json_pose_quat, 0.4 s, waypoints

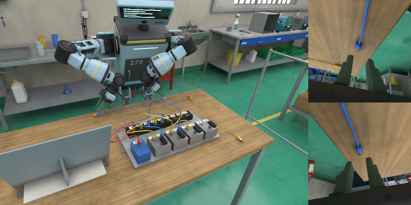R 391 -366 51, 9 -64 -76, 99 13 0, 25. L 334 59 54, -8 64 -77, -99 -12 0, 25. Base. Camera 1397 -419 696, -79 32 -52, 35 94 4
{"right": {"position": [0.391, -0.366, 0.051], "rotation": [0.260, 0.617, 0.707, -0.227], "gripper": 0.025}, "left": {"position": [0.334, 0.059, 0.054], "rotation": [0.226, -0.704, 0.623, 0.257], "gripper": 0.025}, "base": [0.000, 0.000, 0.000]}

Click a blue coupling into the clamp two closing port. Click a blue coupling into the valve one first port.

{"right": {"position": [0.396, -0.375, 0.017], "rotation": [0.258, 0.621, 0.703, -0.229]}, "left": {"position": [0.341, 0.072, 0.017], "rotation": [0.225, -0.704, 0.623, 0.258]}}
